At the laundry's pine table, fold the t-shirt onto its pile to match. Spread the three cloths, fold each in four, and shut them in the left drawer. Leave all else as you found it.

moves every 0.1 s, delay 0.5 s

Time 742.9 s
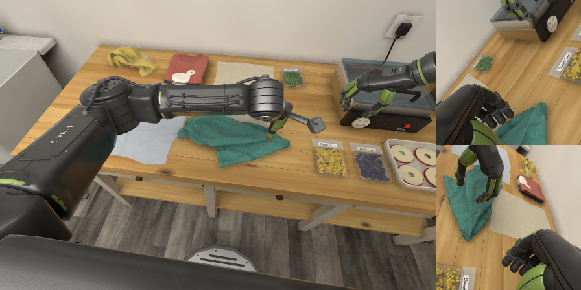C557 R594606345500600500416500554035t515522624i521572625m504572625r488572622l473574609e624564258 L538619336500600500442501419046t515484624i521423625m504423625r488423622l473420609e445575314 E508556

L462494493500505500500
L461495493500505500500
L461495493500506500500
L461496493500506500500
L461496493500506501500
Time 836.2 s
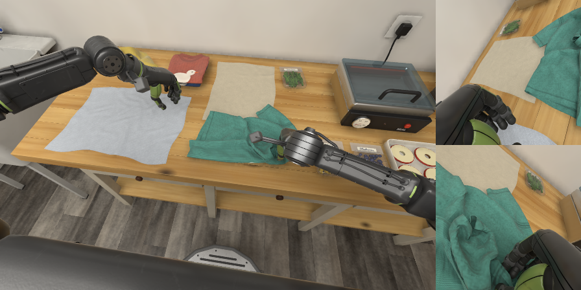C557 R549643331500600500530500595012t515533625i521560626m504560625r487559622l472562609e608593266 L462617361500600500426500433026t515474624i521434625m504433625r488433622l472431610e388563291 E508556

Rt500509499i500492498m500494499r500496500l500495500
Rt501507498i500494498m500497499l500496500
Rt503525491i498485494m501491496l500497500
Rt505542481i497478489m501487493
Rt507553470i496473485m501484491
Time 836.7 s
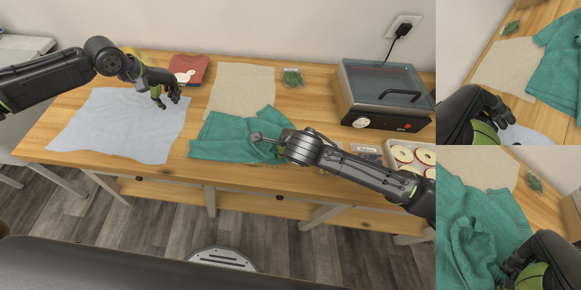C557 R549643331500600500530500595001t515538626i521554627m504553627r487550622l473553609e608593266 L462617361500600500426500433026t515474624i521434625m504433625r488433622l472431610e388563291 E508556

hold
Rt507549471
hold
hold
hold
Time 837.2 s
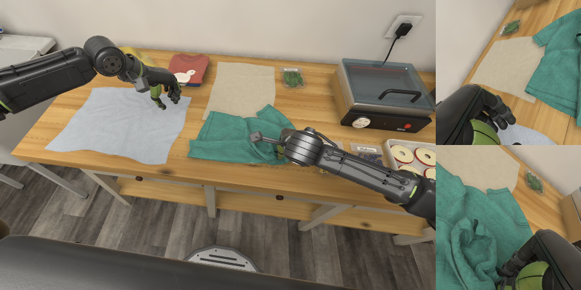C557 R549643331500600500530500595000t514540626i521552626m503552627r487547622l472549609e608593266 L462617361500600500426500433026t515474624i521434625m504433625r488433622l472431610e388563291 E508556

R501499497500499500500
R502497495500498500500
R503493492500497500500e506492500
R504491490500495500500i495471485
R504490488500494500500
R505490486500493500500
R505491485500493500500
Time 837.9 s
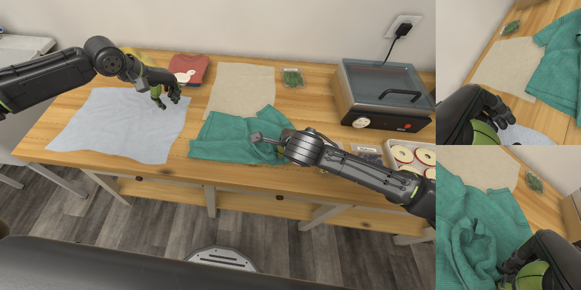C557 R549642331500600500529500596000t515541626i522553626m505552627r487547622l472549609e608593266 L462617361500600500426500433026t515474624i521434625m504433625r488433622l472431610e388563291 E508556

R505494484500493501500
R504498484499492500500
R504500484499492500500
R504501483500491500500
R504501483500491500500
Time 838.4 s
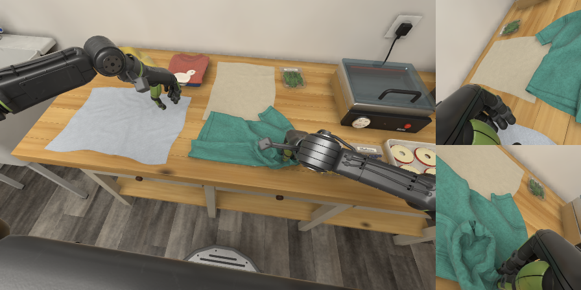C557 R551637326500600500519499598000t515541626i522552626m505552627r487547622l472549609e614588262 L462617361500600500426500433026t515474624i521434625m504433625r488433622l472431610e388563291 E508556

R504501482500491500500
R503502482500491500500
R502503484500492500500
R502503486500493500500
R502502489500495500500
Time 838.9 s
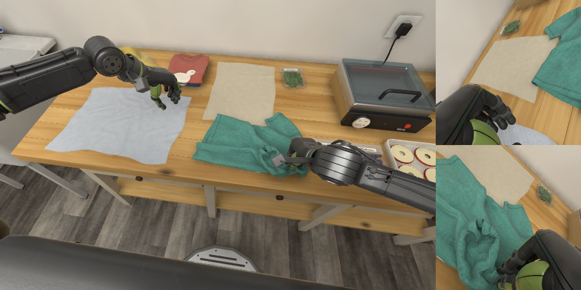C557 R553636317500600500504500600000t515541626i523552626m505552627r487547622l472549609e620585255 L462617361500600500426500433026t515474624i521434625m504433625r488433622l472431610e388563291 E508556

R501501493500497500500
R500501496500498500500
hold
hold
hold
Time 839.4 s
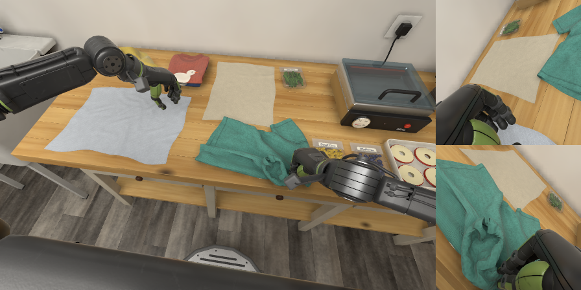C557 R555637310500600500489500599000t515541626i523552626m505552627r487547622l472549609e625581247 L462617361500600500426500433026t515474624i521434625m504433625r488433622l472431610e388563291 E508556

hold
hold
R500502500
R500503502
R501505504
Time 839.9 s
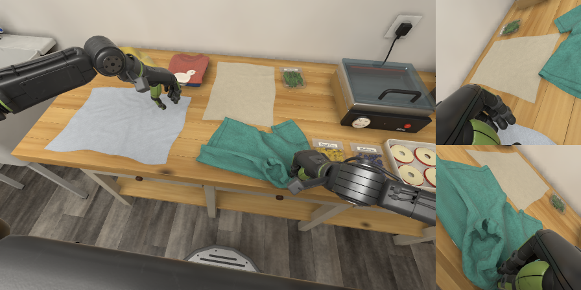C557 R555638309500600500487500599000t515541626i523552626m505552627r487547622l472549609e626580245 L462617361500600500426500433026t515474624i521434625m504433625r488433622l472431610e388563291 E508556

R501507506
R501508506
R501507506
R501505505
R500504503
hold
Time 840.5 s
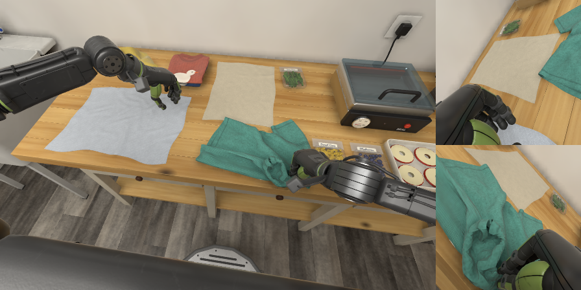C557 R555639310500600500487500599000t515541626i523552626m505552627r487547622l472549609e625581246 L462617361500600500426500433026t515474624i521434625m504433625r488433622l472431610e388563291 E508556

hold
hold
Rt506544476i496475487m500487492r500502500l500502500
Rt503522490i498491495m499499496r500509501l498508501
Rt501494498i499510499m500511498r500521502l499518501
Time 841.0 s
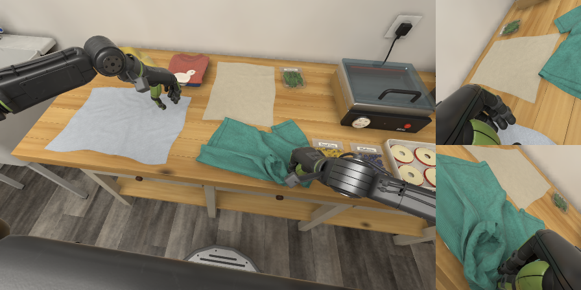C557 R556642314500600500487500599000t515541626i523552626m505552627r487547622l472549609e624582247 L462617361500600500426500433026t515474624i521434625m504433625r488433622l472431610e388563291 E508556

Rt501482499i499512499m500515499r500519500l500518500
Rt501479499i499516499m501515500r500513499
Rt500486500i499510500m500508500l501507499
Rt500496500i500504500
hold
Rm500499500
hold
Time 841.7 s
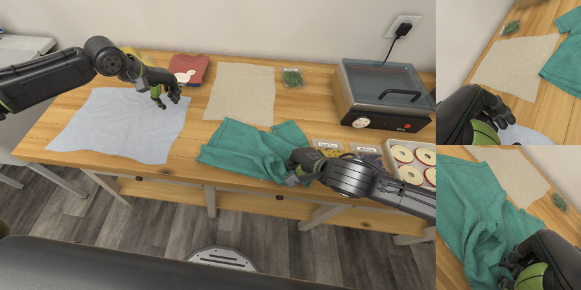C557 R556642314500600500487500599009t515537624i521560625m504562625r487565623l471565610e624582247 L462617361500600500426500433026t515474624i521434625m504433625r488433622l472431610e388563291 E508556

hold
R500495499500499500500
R500488499500498500500
R501480499500497500500e503488506
R502474500500496500500e504484506
R504472501500494500500
R505472502500492500500
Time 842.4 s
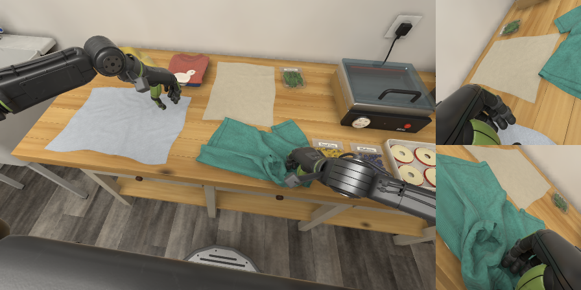C557 R556642314500600500487500599031t515524624i521570625m504569625r487570622l472572609e624582247 L462617361500600500426500433026t515474624i521434625m504433625r488433622l472431610e388563291 E508556

R508476503500489500500
R510478505500487500500
R514480508500485500500
R517480510500485500500
R521482512499485500500
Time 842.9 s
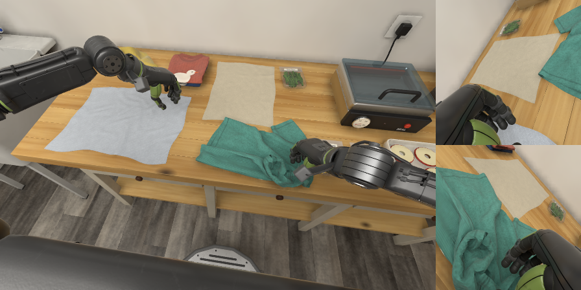C557 R557631314500600500480500598030t515524624i521569625m504569625r487570622l472572609e627575247 L462617361500600500426500433026t515474624i521434625m504433625r488433622l472431610e388563291 E508556

R524483513499485500500
R527484516500484501500
R530486518500484501500
R533489519500485500500
R535491520500485500500
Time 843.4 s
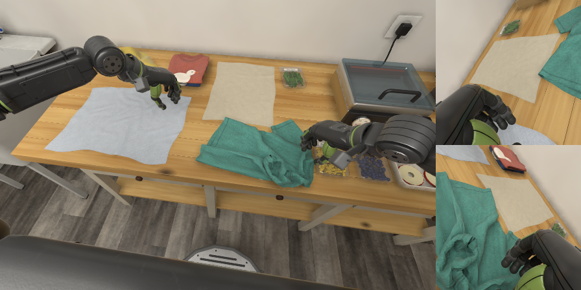C557 R563619318500600500457500590030t515524624i521569625m504569625r487570622l472572609e630566243 L462617361500600500426500433026t515474624i521434625m504433625r488433622l472431610e388563291 E508556

R533494519500486500500
R528496517500488500500
R521498513501491500500
R515499508501494500500
R507500503
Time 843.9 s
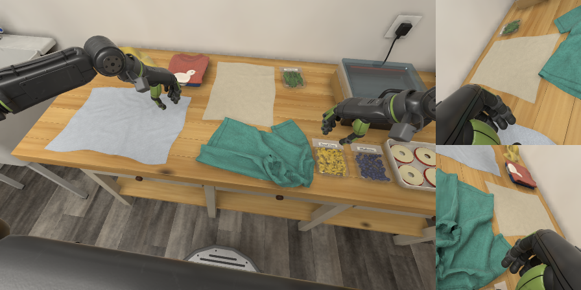C557 R578611328500600500434500575030t515524624i521569625m504569625r487570622l472572609e631562242 L462617361500600500426500433026t515474624i521434625m504433625r488433622l472431610e388563291 E508556

hold
hold
R499500498
Lt500502500i500497500m500498500r500498500l500497500
R498501499500502499500 L504500499501498500500
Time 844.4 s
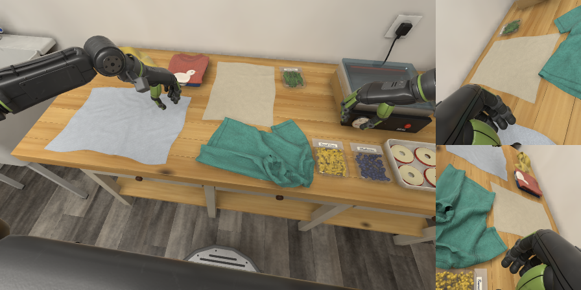C557 R592609337499600500421499561030t515524624i521569625m504569625r487570622l472572609e629564249 L462617361500600500426500433026t515474624i521434625m504433625r488433622l472431610e387563291 E508556

R496502500500504499500 L509500499501497500500r500498500
R493504502501506500500 L516501499500495501500
R490506503501509500500 L521503500500494501500
R488508504501512499500 L526504500501492501500
R487509505501513499500e496501511 L528506500501491501500
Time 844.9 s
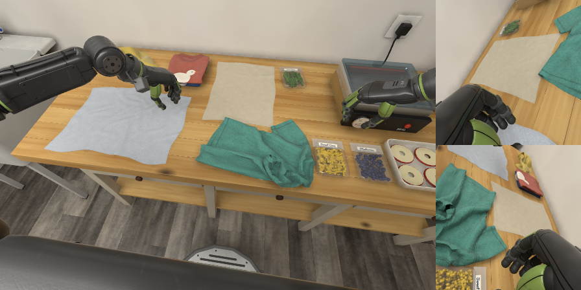C557 R593609337500600500421500561030t515524624i521569625m504569625r487570622l472572609e629564249 L462617361500600500426500432028t515475624i521432625m504432625r488432622l472429610e387563291 E508556

R487511504501513499500 L529507500501491501500e527505521
R487511504501514498500 L528508500501491501500e529505521
R487512504501514498500 L527508501501491501500
R487513505501514499500 L526511500501490502500
R488514504501513499500 L525511500501490502500
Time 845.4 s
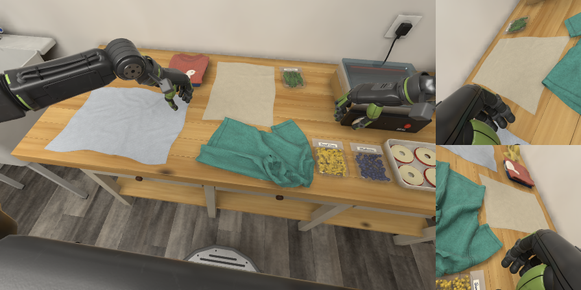C557 R588612340501600501432500573030t515524624i521569625m504569625r487570622l472572609e628564249 L473618362498600501434500425030t515476624i521431625m504431625r488430622l472428610e393564296 E508556

R488515503501513499500 L525511500501491501500
R487516503501513499500 L525512500501491501500
R488515504501513499500 L524513500501491502500
R487517504501512498500 L525515501501490503500
R486518504501511497500 L526517501501490503500
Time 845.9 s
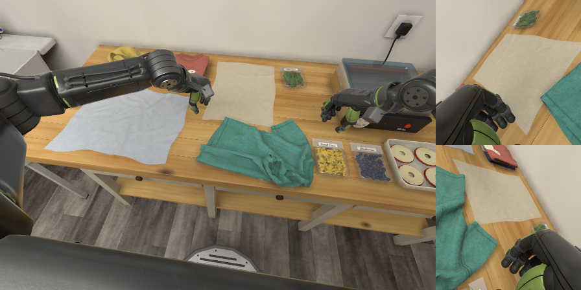C557 R582618343504600502452500588030t515524624i521569625m504569625r487570622l472572609e627565251 L487622363495600502449499414030t515476624i521431625m504431625r488430622l472428610e405567305 E508556

R486521504501510497500 L525520500501490503500
R489522503501510498500 L520521500502490503500e539510505
R493524501501508498500 L513521500501492503500
R496524500501505498500 L506520500501495502500
R498524498500503499500 L501520499
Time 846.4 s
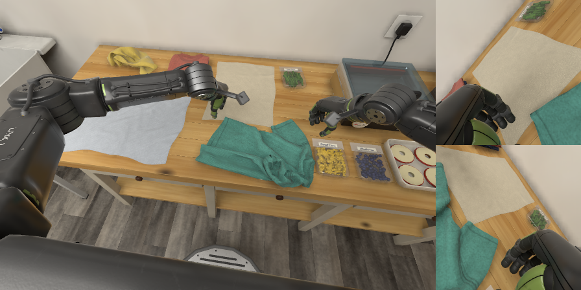C557 R575628346507600502475500597030t515524624i521569625m504569625r487570622l472572609e623571258 L503631364491600502466499406030t515476624i521431625m504431625r488430622l472428610e425574312 E508556

R498520498 L499517499
R499516499 L498513499
R499511499 L499508499
R500505499 L499504498
hold
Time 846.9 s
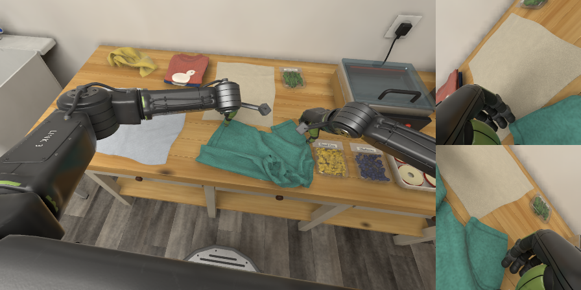C557 R571640347510599502487500599030t515524624i521569625m504569625r487570622l472572609e619577262 L509641365486599503478500402030t515476624i521431625m504431625r488430622l472428610e436578313 E508556

hold
Rt499501500
hold
Li501500500
hold
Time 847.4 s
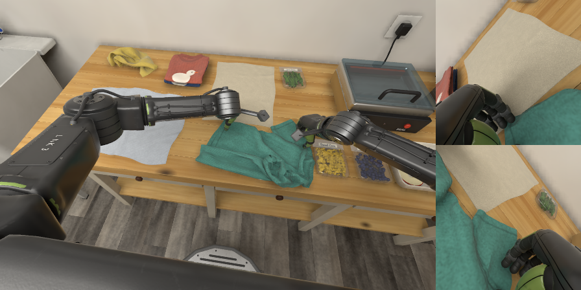C557 R571646347510599501487500599030t515524624i521569625m504569625r487570622l472572609e618581262 L509646365486599503478500402030t515476624i521431625m504431625r488430622l472428610e437581312 E508556

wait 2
R499501498t500505500i500496500m500496500r501494500l500495500 L498500497t500495500i500505500m500505500r500505500l500505500
L498500496
Ri500496500m500496500r500494500l501495500 L499501496t500495500i499505500m500505500r500505500l500506500
Rt500504500i500496500m500496500r500494500l501495500 L499501496t500496500i500505500m500505500r500505500l501506500
Rt500504500i500496500m500496500r500494500l500495500 L499501496t500496500i500505500m500505500r500505500l501506500
Rt500504500i500495500m500496500r500494500l500495500 L498501496t500496500i500505500m500505500r500505500l500506500
Rt500504500i500495500m500496500r500494500l500495500 Lt500496500i500505500m500505500r500505500l500506500
Rt500504500i500495500m500496500r500494500l500495500 L498501496t500496500i500505500m500505500r500505500l500506499
